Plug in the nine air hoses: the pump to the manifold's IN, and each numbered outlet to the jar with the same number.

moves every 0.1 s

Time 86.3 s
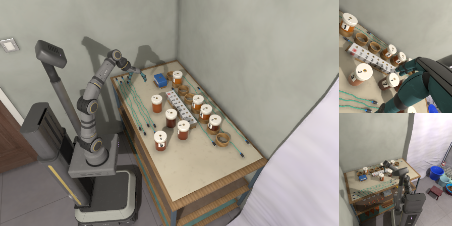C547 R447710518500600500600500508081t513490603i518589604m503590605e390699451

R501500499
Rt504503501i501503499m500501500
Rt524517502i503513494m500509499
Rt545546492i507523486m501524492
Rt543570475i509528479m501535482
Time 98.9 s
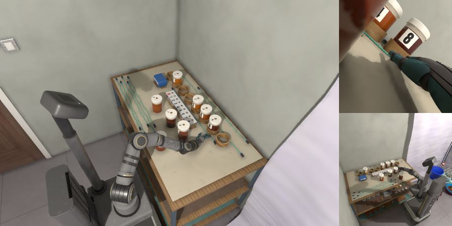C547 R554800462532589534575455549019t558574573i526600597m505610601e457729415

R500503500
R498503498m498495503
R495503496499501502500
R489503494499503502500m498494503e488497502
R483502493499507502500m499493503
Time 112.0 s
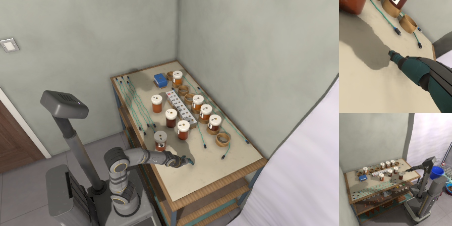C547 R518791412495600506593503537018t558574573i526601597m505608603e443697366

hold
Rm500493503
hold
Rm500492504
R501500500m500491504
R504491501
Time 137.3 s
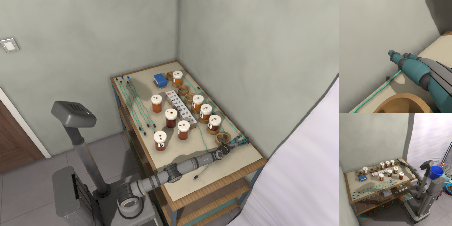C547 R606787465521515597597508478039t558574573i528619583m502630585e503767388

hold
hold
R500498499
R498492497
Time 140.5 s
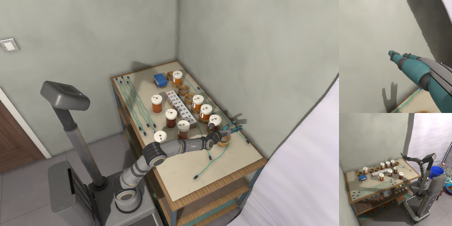C547 R582735451521514597597508478038t558574573i528619583m504628587e482702377

R500475500e500474500
R501474500e500474500
R500474499e500474500
R501473499e500474500
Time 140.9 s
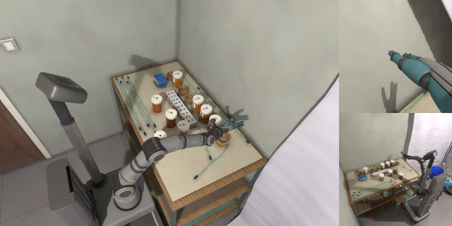C547 R582726451521514597597508478038t558574573i528619583m504628587e482693377

R500474499e500474500
R500473500e500474500
R500475500e500474500
R500474500e500474500
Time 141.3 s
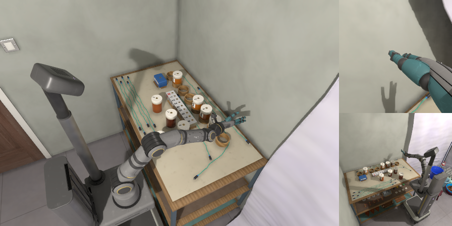C547 R582717451521514597597508478038t558574573i528619583m504628587e482684377

R501474499e500474500
R501474499e500474500
R500477499e501475501
R500482500e501478502
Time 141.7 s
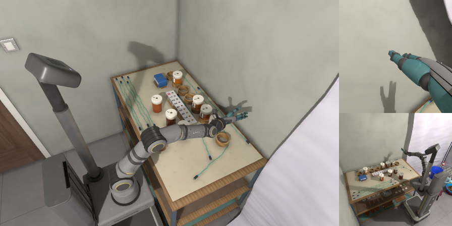C547 R582708451521514597597508478038t558574573i528619583m504628587e482675377

R500489500e501485501
Re501493501
hold
hold
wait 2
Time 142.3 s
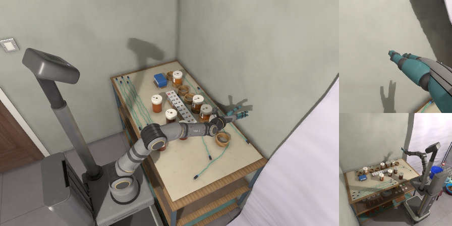C547 R582706451521514597597508478038t558574573i528619583m504628587e482671377

Rt503494504i498497503m500498502
Rt503470519i492489511m499470518
Rt486442531i488478518m499427511
Rt461427527i488474517m501414478
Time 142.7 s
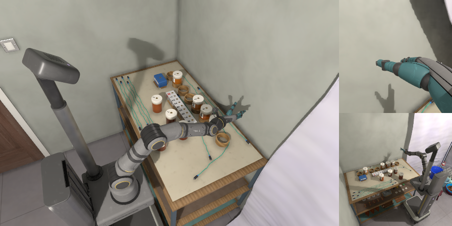C547 R582706451521514597597508478042t557538596i519606595m503580606e482671377

Rt455440515i492479512m502438459
Rt467463502
Ri498497501
Rt492494498m500499495
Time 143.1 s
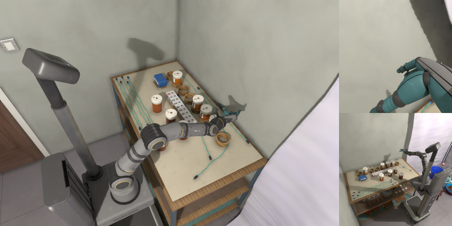C547 R582706451521514597597508478060t517491604i513589604m505537564e482671377

R500500499
R501508500496500501500
R502529503487501502500
R501562507473500503500
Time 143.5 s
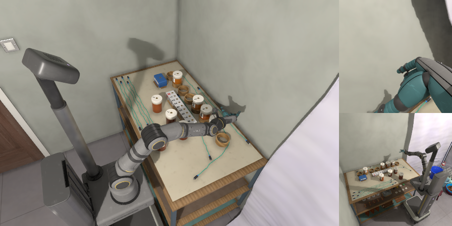C547 R582712452521523595597507477061t513490603i513589604m505537562e483671378

R497598508456499504500
R489626502439496504500
R479638491425492504500
R469632476417486503500e497541557
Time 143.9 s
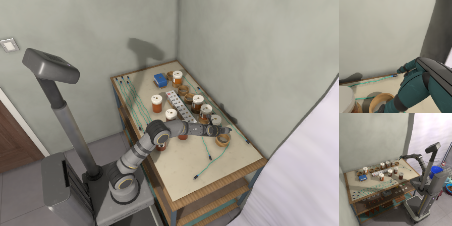C547 R578757451514581557598496482061t513490603i513589604m505537562e486680390

R465611463413483502500e489544558
R465581457416481501500e481544555
R469549460424483500500e476541548
R476523467437486499500e476535537
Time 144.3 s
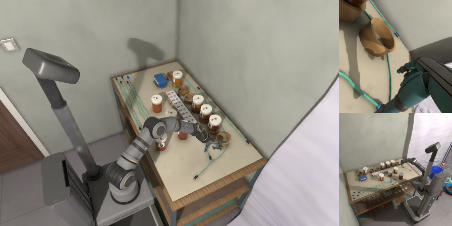C547 R566785434511594468599493511061t513490603i513589604m505537562e481695409

R483506478454490499500e480526526
R490499488473495499500
R496498495
R499499498
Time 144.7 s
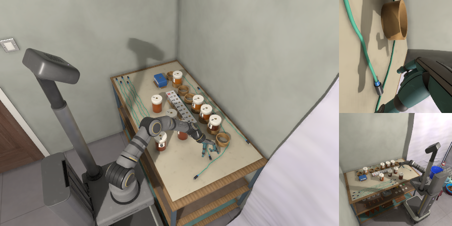C547 R563785429515579440598497519061t513490603i513589604m505537562e476702416

R501500498499500500500
hold
hold
R500502498t500510501i500496501
R499505498500501500500t500515501i500490501
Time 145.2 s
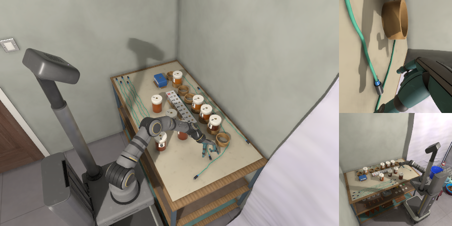C547 R563785429515579440598497520055t513494604i513587605m505537562e476702416

R499509497500502500500t500515501i500489501
R500511498t500513500i500488500
R500511499t500513500i500487500
R500510499t500514500i500487500
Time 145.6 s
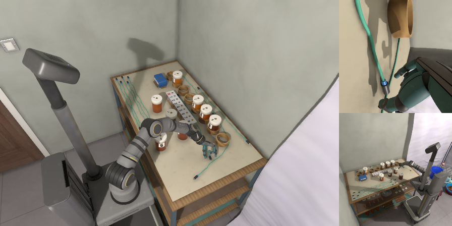C547 R563789428514578439598497518030t513511605i513571605m505537562e476705416

R500507500t500512500i500487500
R501505499t500499500i500497500
R501505499t500505499i501493499m500500499
R500506499t500499500i500498500m500501500
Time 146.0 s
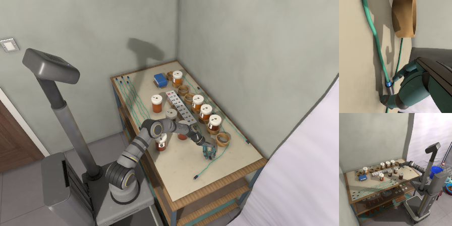C547 R563791428514578439598497518020t512517604i513562605m505537562e477706417

Rt500503500i500496500m500500501
Rt501501500i499500500m500500501
Rt503511498i501490498m500500499
Rt504520495i503481495m500500497
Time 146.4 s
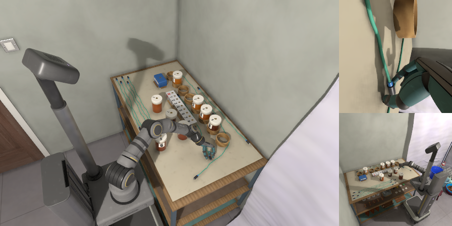C547 R562791428513578439598497518014t510520604i513556604m505537562e477707417

Rt504526492i503477492
R502502499t504522492i502482493m500500497
Rt504519493i502485494m500500497
hold
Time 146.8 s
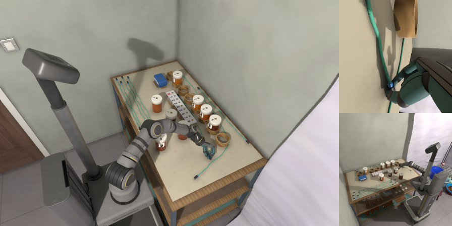C547 R563792428514578439598497518002t511528603i514548603m505537558e477707417

Rt505519493i503484494m500500497
Rt505520492
hold
Rt505521492i500484493m500500498
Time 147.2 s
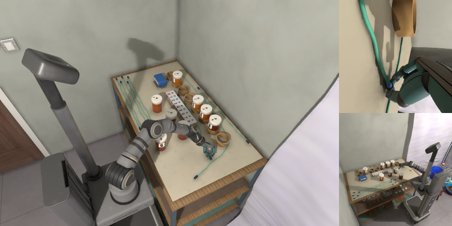C547 R563791428514578439598496518002t510528603i517547603m505537556e477707417

hold
hold
Rm500501498
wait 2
R500502500t503511497i500491497
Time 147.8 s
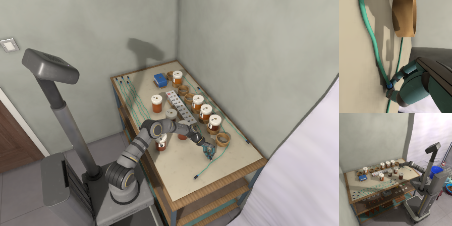C547 R563791428514578439598496518002t510528603i516548603m505538553e477707417

R500500499t500500499i500499500m500499501
R500499499t500499500i500501500
R501498499500500500500t500499500i500502500
R501496499t500499500i500503500
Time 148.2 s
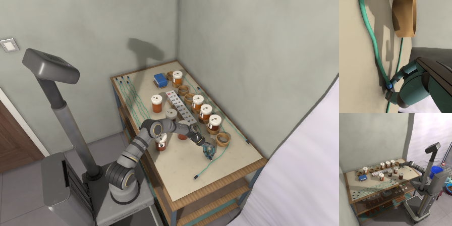C547 R563791428514578440598497518005t509525603i516549604m505537554e477706417

R501493499t501498500i501503500
R500486499
R500481499t501497500i500502500m500500501
R500483500t501497500i498503501m500500505
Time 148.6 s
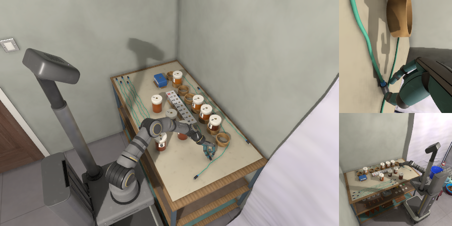C547 R563787428514578440598496518008t510524603i517552604m505537554e476704416

R500490501t502497501i498504502
Ri497504501m500500505
Ri498503501m500500504
Ri498502500m500500503
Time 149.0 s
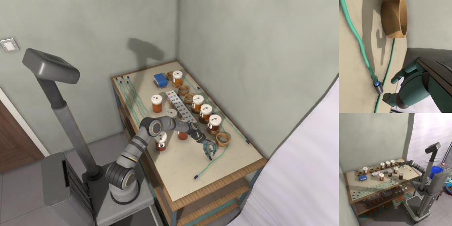C547 R563785428514578439598496518014t512520604i513557605m505537561e476702416

hold
Rm500500501
R500498499m500500501
R499493499498498499500
R499489499496496498500
R498491500494495497500
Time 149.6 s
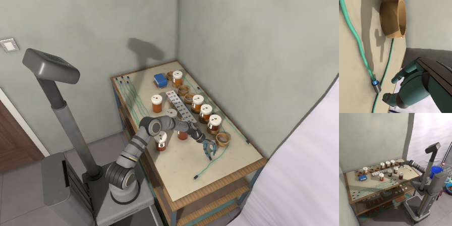C547 R562783428516577438598496520014t512520604i513558605m505536562e475701416

R498497500493495497500
R499505499494496497500
R499509499
R500508499
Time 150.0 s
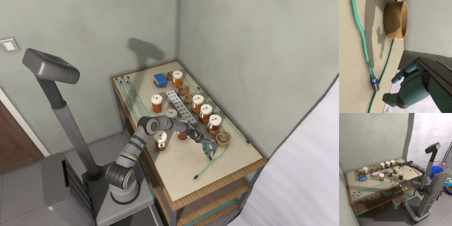C547 R562783428522572434597494525014t512520604i513558605m505536562e472703418

hold
hold
hold
R501508499
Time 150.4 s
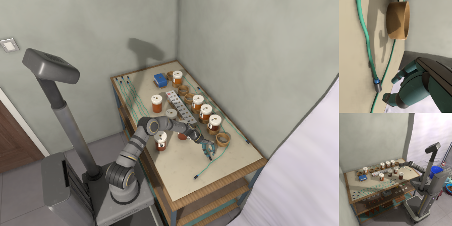C547 R562784428522572434597494525014t512520604i513558605m505536562e472704418

R501516499
R501519499
R500515499
R500511499
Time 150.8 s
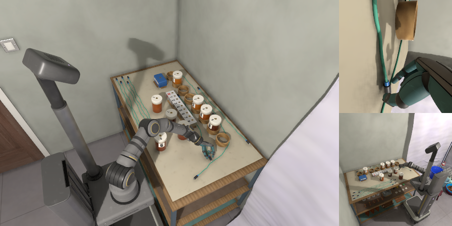C547 R562790428522572434597494525014t512520604i513558605m505536562e473708419

R500509499
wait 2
Rt503500500
Rt503503500i500498500
Rt503505500i500495500
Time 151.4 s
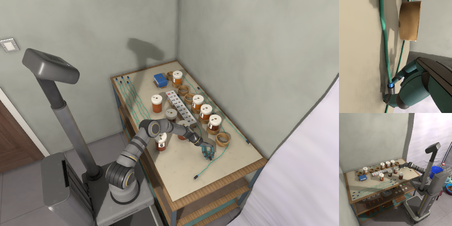C547 R562791428522572434597494525014t510520604i513558605m505536562e474709419

R501502498
Ri500495500
Rt502505500i500495500
Rt503506500i501495500
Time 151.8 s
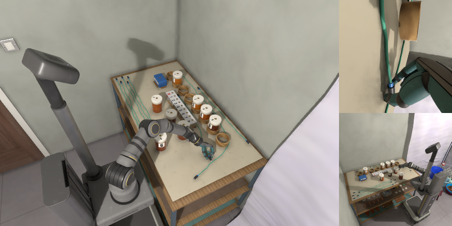C547 R562791428522572434597494525010t510522604i513553606m505537562e474709419

Ri501494500
Rt503506500i501493500
Rt503506500i501493500
Rt502503500i501494499
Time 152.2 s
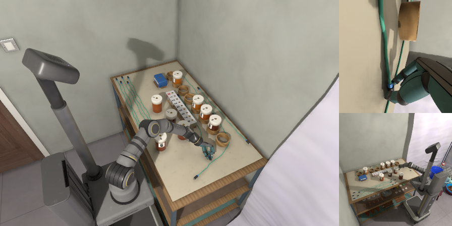C547 R562791428522572434597493525005t510526605i513550607m505537562e474709419

Rt503511497i502487495m500500499
Rt504520493i504478490m500500497
Rt505527488i506473485
Rt505525489m500500497
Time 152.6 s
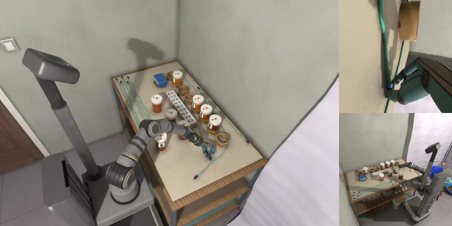C547 R562791428522572434597493525002t511528604i513548606m505537560e474709419

Rt505526489i506472486m500500497
hold
Rm500500497
hold
hold
Rm500500498
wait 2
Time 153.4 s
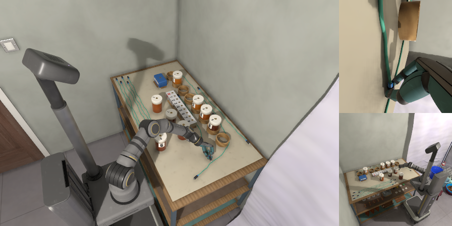C547 R562791428522572434596493525002t511528604i513548606m506537555e473709419

R500498498m500501498
R500491497
R500478495501501500500
R501464493503502498500t503519493i504478491
